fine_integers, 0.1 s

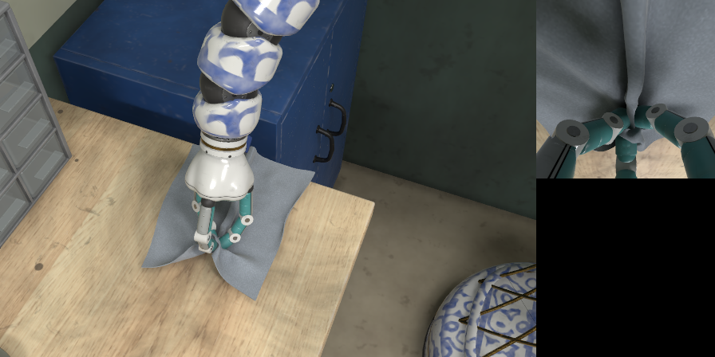R 692 396 21, -2 38 -93, -89 41 19, 2, tips 0 -3 147, 8 8 147, -11 7 140. Camera 452 781 760, 23 -56 -80, -93 -38 0
69205,39638,2119,-15358,24753,5028,206,0,-266,14679,846,804,14686,-1078,683,14031

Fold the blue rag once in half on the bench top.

69179,40236,2104,-15182,24496,5632,1345,0,2073,13069,-2002,-1183,12368,89,-11,13319
